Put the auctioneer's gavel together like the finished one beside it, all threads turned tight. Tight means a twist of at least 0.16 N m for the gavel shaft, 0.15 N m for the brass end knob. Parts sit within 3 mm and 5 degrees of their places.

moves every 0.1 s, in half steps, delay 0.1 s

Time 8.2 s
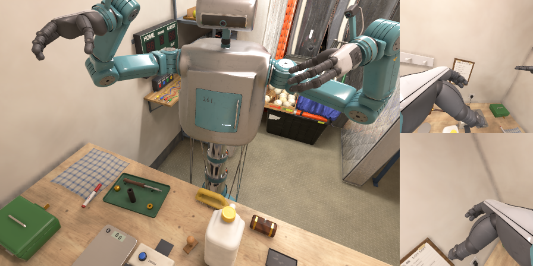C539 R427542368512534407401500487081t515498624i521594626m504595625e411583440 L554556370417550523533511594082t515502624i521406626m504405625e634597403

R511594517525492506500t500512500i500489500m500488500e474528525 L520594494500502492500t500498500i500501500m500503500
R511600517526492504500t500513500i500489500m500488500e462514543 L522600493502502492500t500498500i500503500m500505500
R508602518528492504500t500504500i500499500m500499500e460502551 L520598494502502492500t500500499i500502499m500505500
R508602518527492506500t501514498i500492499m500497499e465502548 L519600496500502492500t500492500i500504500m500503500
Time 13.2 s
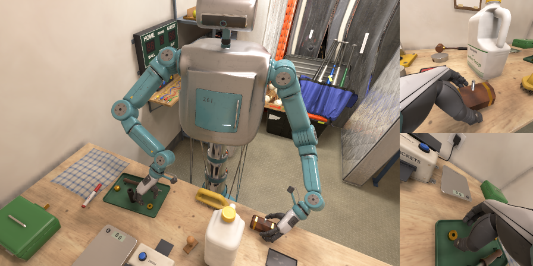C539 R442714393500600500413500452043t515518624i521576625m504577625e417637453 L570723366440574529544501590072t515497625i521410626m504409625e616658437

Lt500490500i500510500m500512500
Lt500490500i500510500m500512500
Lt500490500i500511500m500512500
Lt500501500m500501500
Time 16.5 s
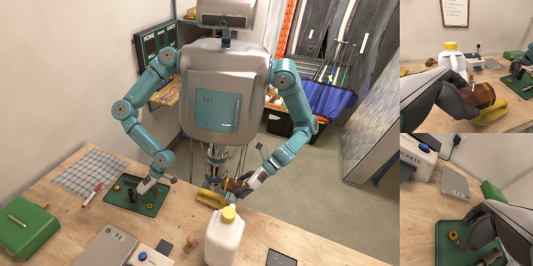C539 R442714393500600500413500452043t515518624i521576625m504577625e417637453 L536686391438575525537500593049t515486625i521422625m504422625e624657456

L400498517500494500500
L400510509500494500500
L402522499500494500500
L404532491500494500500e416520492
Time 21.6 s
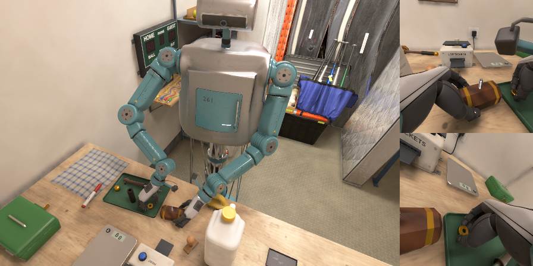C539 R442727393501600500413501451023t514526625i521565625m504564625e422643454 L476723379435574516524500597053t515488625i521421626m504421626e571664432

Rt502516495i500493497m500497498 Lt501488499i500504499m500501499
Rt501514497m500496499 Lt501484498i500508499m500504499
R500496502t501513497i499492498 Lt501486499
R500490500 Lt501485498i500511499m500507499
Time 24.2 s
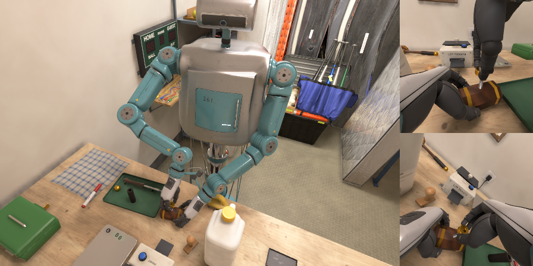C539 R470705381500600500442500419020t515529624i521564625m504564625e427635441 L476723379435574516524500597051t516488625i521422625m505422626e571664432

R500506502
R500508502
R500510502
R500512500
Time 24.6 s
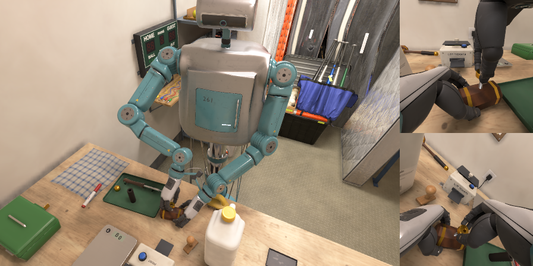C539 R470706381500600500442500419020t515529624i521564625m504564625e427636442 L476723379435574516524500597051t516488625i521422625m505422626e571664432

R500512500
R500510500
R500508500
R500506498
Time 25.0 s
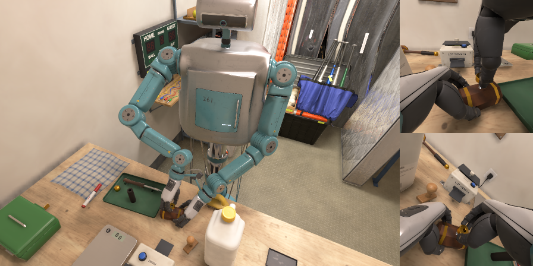C539 R470709382500600500442500419020t515529624i521564625m504564625e427637442 L476723379435574516524500597051t516488625i521422625m505422626e571664432

hold
hold
Rt500512497m500495498
hold
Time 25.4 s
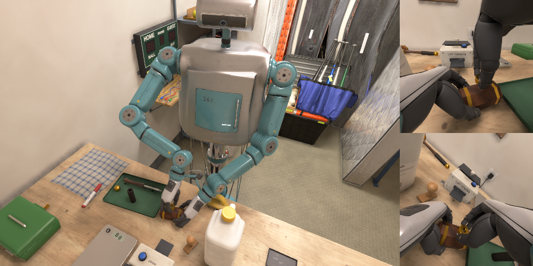C539 R470709381500600500442500419020t515529624i521564625m504564625e428637442 L476723379435574516524500597051t516488625i521422625m505422626e571664432

hold
R500504500
R500508500
R500512500
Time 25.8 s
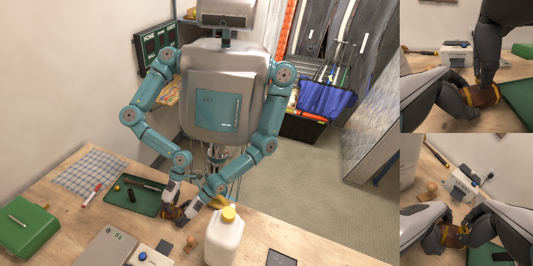C539 R470710381500600500442500419020t514529624i521564625m504564625e428637442 L476723379435574516524500597051t516488625i521422625m505422626e571664432

R500514500
R500516500
R500514500
R500510500
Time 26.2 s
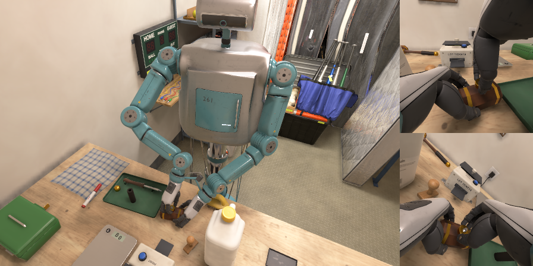C539 R470713381500600500442500419020t514529624i521564625m504564625e429639443 L476723379435574516524500597051t516488625i521422625m505422626e571664432

R500506500t501509498i500493498m501497499
Rt500503499i500498499m500499499
Rt500499500i500501500m500501500
Rt500499500i500502500m500501500
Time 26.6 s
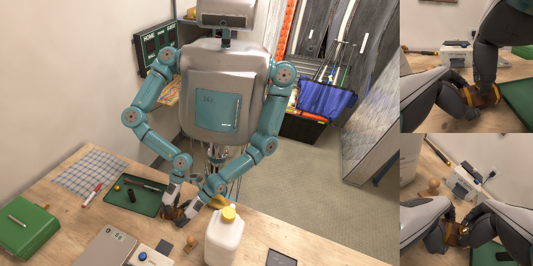C539 R470714381500600500442500419021t514528624i521564625m504564625e429639443 L476723379435574516524500597051t516488625i521422625m505422626e571664432

Rt500499500i500502500m500502500 Lt498484498
Rt500498500i500503500m500503500
Rt500494500i500505500m500506500
Rt501494500i500506500m500506500
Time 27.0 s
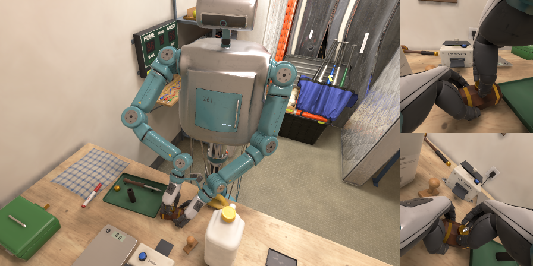C539 R470714382500600500442500419026t513526624i521567625m504567625e429639443 L476723379435574516524500597051t515488625i521422625m505422626e571664432

hold
hold
Rt501498500i500502500m500502500
R500494500t501497500i500504500m500504500e497492495
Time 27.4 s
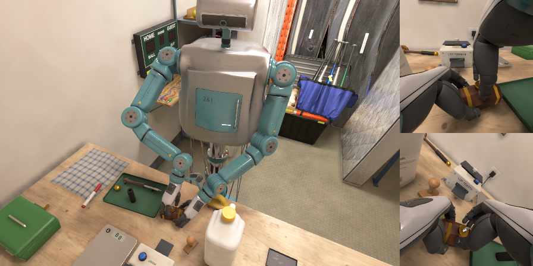C539 R470714382500600500442500419037t514521624i521572625m504573625e429639443 L476723379435574516524500597051t515488625i521422625m505422626e571664432

R500488500t501500500i500501500m500500501
R498478502500500502500i500499500
R493468505502498502500m500498500
R484460515505496505500t500501500
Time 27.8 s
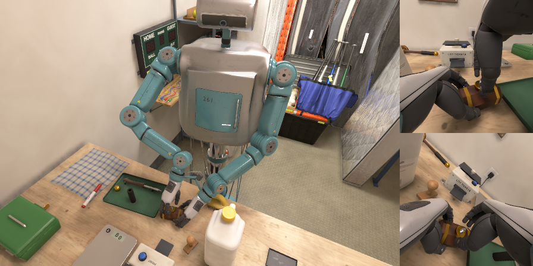C539 R470710382500600500442500419038t515520624i521574625m504573626e428638442 L476723379435574516524500597051t515488625i521422625m505422626e571664432

R472458527508494512500
R461462538509490516500
R448470550512488521500e458470513
R440480558515488524500e460470516
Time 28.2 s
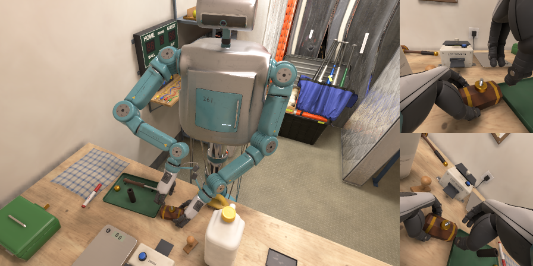C539 R462702389490599505447499415037t515521624i521573625m504573625e422633444 L476723379435574516524500597051t515488625i521422625m505422626e571664432

R437490562515486526500e462476522
R437502564514486528500e465484527
R435514563514486528500e471492528
R437528562514486528500e476498527
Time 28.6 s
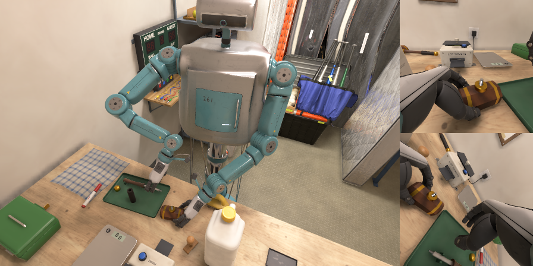C539 R448700403470594514456499410037t515521624i521573625m504573625e413628449 L476723379435574516524500597051t515488625i521422625m505422626e571664432

R440536560513488525500e482504527
R445542555509488523500e488508526
R449546546508490520500
R457542536505492515500
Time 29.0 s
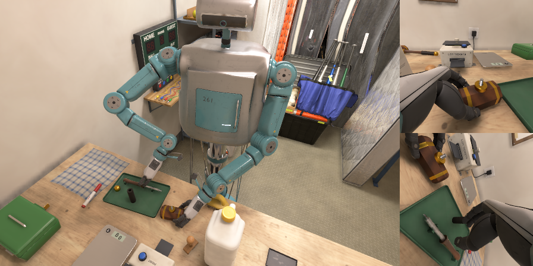C539 R436707415454587518464500407037t515521624i521573625m504573625e409628455 L476723379435574516524500597051t515488625i521422625m505422626e571664432

R470536526504496511500
R481526514503498505500
R490516506
R496506501
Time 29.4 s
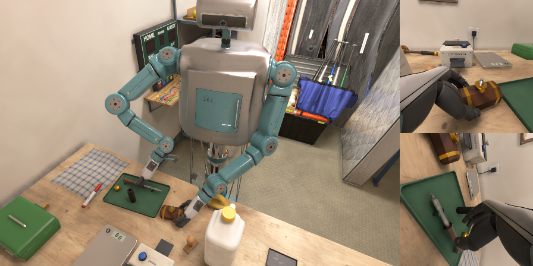C539 R429715421446582519468500405037t515521624i521573625m504573625e409631459 L476723379435574516524500597051t515488625i521422625m505422626e571664432

hold
hold
Re500508508
Re497522530
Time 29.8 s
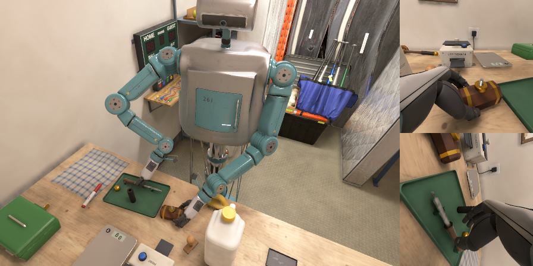C539 R429715422446582519468500405037t515521624i521573625m504573625e408631459 L476723379435574516524500597051t515488625i521422625m505422626e571664432

Re497532549
Re501534553
Re505534552
Re509534551
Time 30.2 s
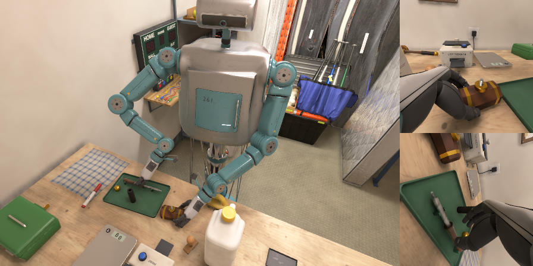C539 R429715422446582519468501405037t515521624i521573625m504573625e408637468 L476723379435574516524500597051t515488625i521422625m505422626e571664432

Re514534550
Re516534549
Re520534549
Re524534548
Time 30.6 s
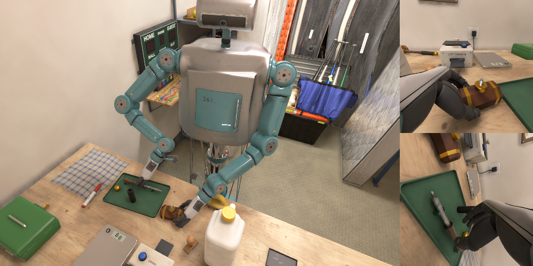C539 R429715422446582519468501405037t515521624i521573625m504573625e411644479 L476723379435574516524500597051t515488625i521422625m505422626e571664432

Re529534547
Re533534546
Re537534547
R500500498e543534546
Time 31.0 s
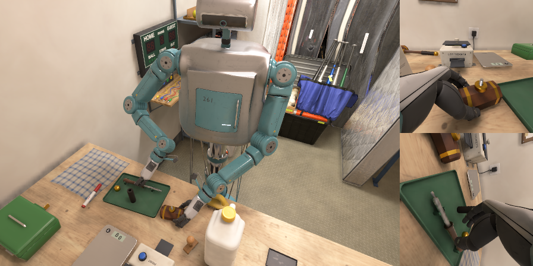C539 R429715422446582519468501405037t515521624i521573625m504573625e417651489 L476723379435574516524500597051t515488625i521422625m505422626e571664432

Re549532546
Re554532543
Re560530542
Re563528538
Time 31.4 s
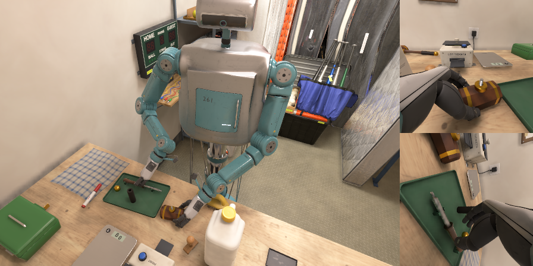C539 R429715421446582519468501405037t515521624i521573625m504573625e428658498 L476723379435574516524500597051t515488625i521422625m505422626e571664432

hold
R500502500e516506510
hold
R500500500
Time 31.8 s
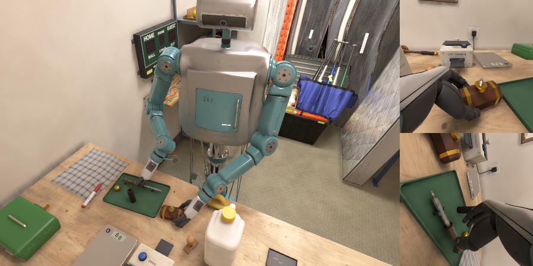C539 R428715422446582519468501405037t515521624i521573625m504573625e437662503 L476723379435574516524500597051t515488625i521422625m505422626e571664432

hold
R498502500
R496506501
R491512502
R485520503
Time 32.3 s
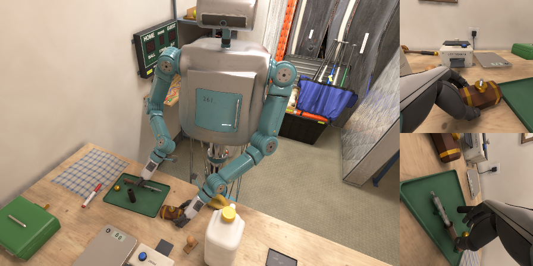C539 R428716422446582519468500405037t515521624i521573625m504573625e437662503 L476723379435574516524500597051t515488625i521422625m505422626e571664432

R481526502
R479530504
R480530506
R483526504
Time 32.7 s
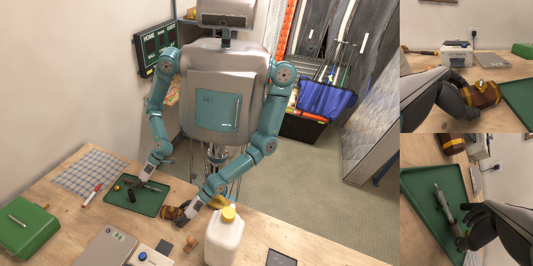C539 R425720422446582519468500405037t515521624i521573625m504573625e436662504 L476723379435574516524500597051t515488625i521422625m505422626e571664432

R487520503
R491512502
hold
R500502500
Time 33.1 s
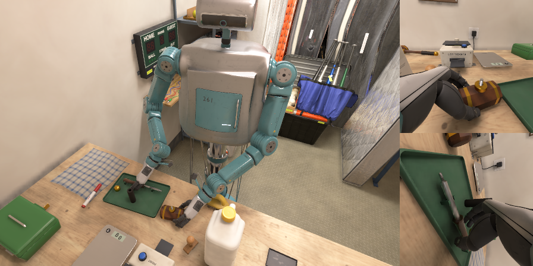C539 R421725423446582519468500405037t515521624i521573625m504573625e435661504 L476723379435574516524500597051t515488625i521422625m505422626e571664432

Rt500501500m500499500
Rt500505500i500496500m500495500
hold
Rt500504500i500496500m500495500
Rt500504500i500496500m500495500
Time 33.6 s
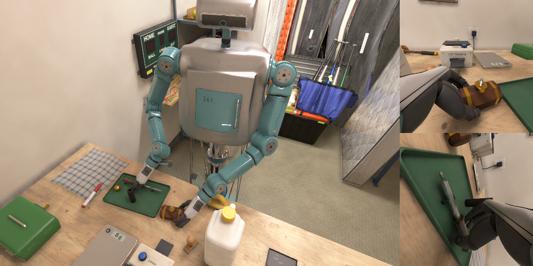C539 R421726423446582519468500405032t515523624i521571625m504570625e436661504 L476723379435574516524500597051t515488625i521422625m505422626e571664432

Rt500504500i500496500m500495500
Rt500504500i500496500m500495500
Rt500504500i500496500m500495500
Rt500504500i500496500m500495500
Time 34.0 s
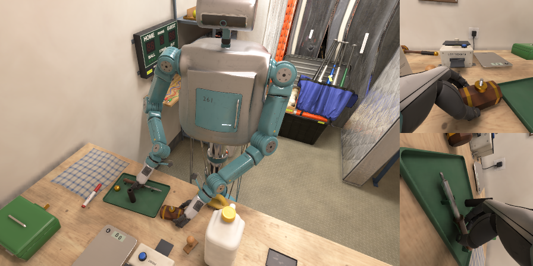C539 R421726423446582519468500405021t516528624i521566625m504563625e436661504 L476723379435574516524500597051t515488625i521422625m505422626e571664432

Rt500504500i500496500m500495500
Rt499500500i500495500m500499500
Ri500495500
Rt500503499i500500499m500498499
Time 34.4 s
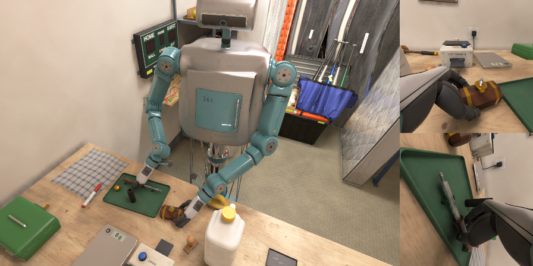C539 R421726423446582519468500405015t515531625i521561625m504560626e436661504 L476723379435574516524500597051t515488625i521422625m505422626e571664432

Rt501508498i500498499m500497499
Rt501510498i500497499m501496499
R500496500i500496499
R500492500i499495498
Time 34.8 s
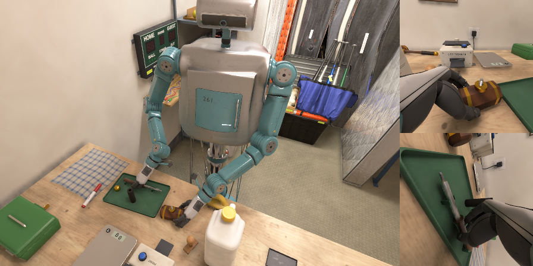C539 R421726423446582519468500405013t515532624i521561625m504560626e436661504 L476723379435574516524500597051t515488625i521422625m505422626e571664432

R500482500 Lt500484498i498510499m501505499
R500474498m500496498
R505466495497500495500i500496499
R510460490496500489500
